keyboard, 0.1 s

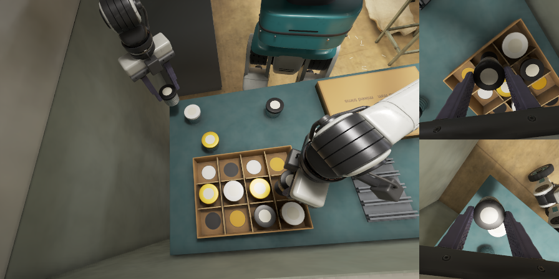R -210 487 374, 0 100 0, 82 0 58, 56. L 133 496 80, 0 100 0, -42 0 -91, 56. Base. Camera 1425, -13 92 37, 99 14 0

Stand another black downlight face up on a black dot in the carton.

R> x9 L> f8 x9
